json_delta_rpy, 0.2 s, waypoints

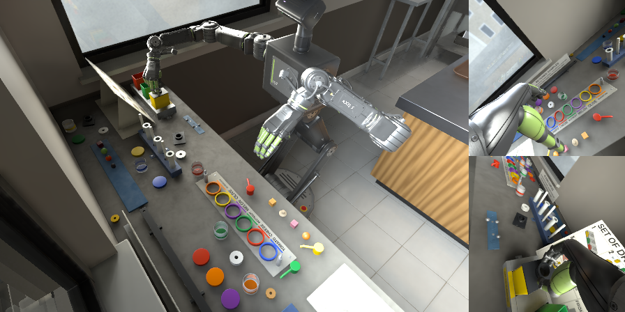R 518 -459 135, 3 2 -100, 63 77 4, 28, tips 15 24 124, 24 67 125, 7 67 125, -11 43 56, -22 42 51. L 422 327 349, 0 0 -100, -100 1 0, 96, tips 15 12 123, 21 -106 124, 4 -106 125, -13 -107 122, -28 -104 102. Base. Camera 868 788 962, -38 -57 -73, -84 55 1

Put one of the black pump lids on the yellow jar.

{"right": {"position": {"x": -0.2, "y": -0.4, "z": -0.3}, "rotation": {"roll": -0.1, "pitch": 0.1, "yaw": 0.0}, "grip": 0.13, "thumb": {"thumb_x": 0.0, "thumb_y": 5.0, "thumb_z": -1.0}, "index": {"index_x": -0.5, "index_y": -3.5, "index_z": -0.5}, "middle": {"middle_x": 0.0, "middle_y": -3.0, "middle_z": -0.5}, "ring": {"ring_x": 0.7, "ring_y": -0.5, "ring_z": -0.2}, "little": {"little_x": 0.8, "little_y": -0.8, "little_z": 0.7}}, "left": {"position": {"x": 0.3, "y": -0.3, "z": 0.0}}, "base": {"forward": 0.0, "left": 0.2, "turn_left": 0.0}}
